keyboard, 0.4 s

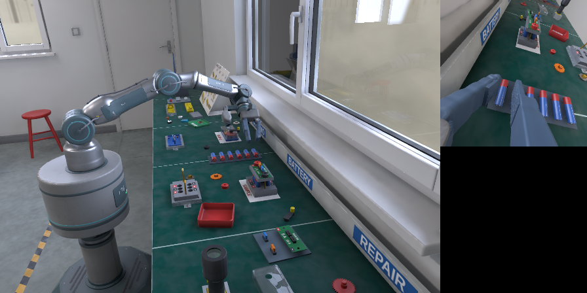R 109 550 1365, 9 65 -75, -99 -2 -13, 25. Base. Camera 629, -2 39 92, 100 5 0

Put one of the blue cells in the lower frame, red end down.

> d1 f14
